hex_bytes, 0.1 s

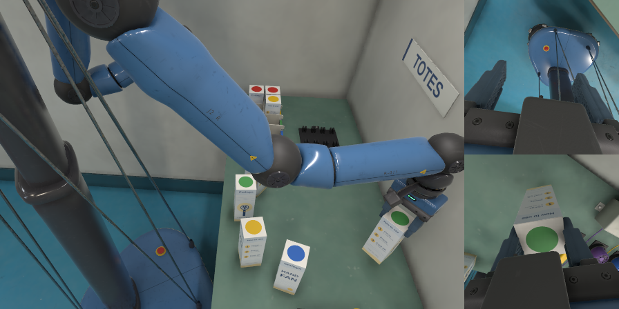R 408 607 404, 0 100 0, 59 -1 -81, 55. L -138 607 860, 0 100 0, 44 0 -90, 94. Base. Camera 806, 2 70 71, 100 -3 0

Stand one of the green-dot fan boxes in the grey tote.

8756B17B98157FF8607A7800800800800800800000800800800
